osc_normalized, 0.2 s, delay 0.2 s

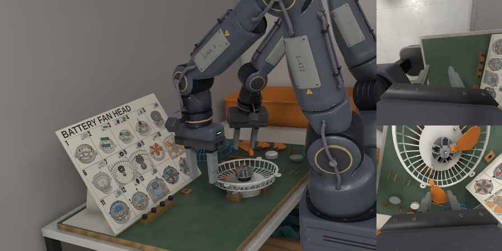R 432 -112 126, 27 -15 -95, 76 64 12, 39. L 342 260 184, 0 0 -100, 99 -15 0, 47. Base. Camera -223 1109 590, 55 -79 -27, -83 -54 -11

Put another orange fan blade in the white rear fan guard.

[0.022, 0.097, -0.066, -0.036, 0.010, 0.085, 0.99, 0.000, 0.003, -0.001, 0.000, 0.000, 0.000, 0.15, 0.000, 0.000, 0.000]
